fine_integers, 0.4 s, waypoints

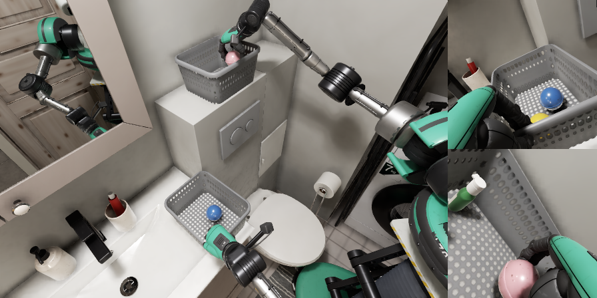R 482 -684 1265, -14 -26 -96, 79 -62 5, 50, tips 15 13 124, 24 79 125, 6 77 125, -10 42 56, -22 42 51. L 565 -149 943, -3 -33 -94, -72 66 -21, 0, tips 15 -37 124, 24 -51 126, 6 -53 125, -10 -43 56, -22 -42 51. Camera 540 167 1678, 0 -69 -72, -100 5 -5
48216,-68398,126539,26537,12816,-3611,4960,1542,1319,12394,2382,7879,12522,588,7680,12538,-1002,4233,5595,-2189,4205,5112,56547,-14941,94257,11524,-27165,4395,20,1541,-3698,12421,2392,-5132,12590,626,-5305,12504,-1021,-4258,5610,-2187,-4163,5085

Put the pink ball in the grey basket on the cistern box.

47953,-68738,123097,26731,12617,-4955,3517,1632,2707,12255,2294,7061,12421,590,6991,12309,-1049,4183,5646,-2153,4204,5110,56534,-14947,94279,11506,-27168,4405,0,1859,-5355,11829,2108,-3964,12085,605,-5052,12388,-1057,-4207,5583,-2146,-4163,5074
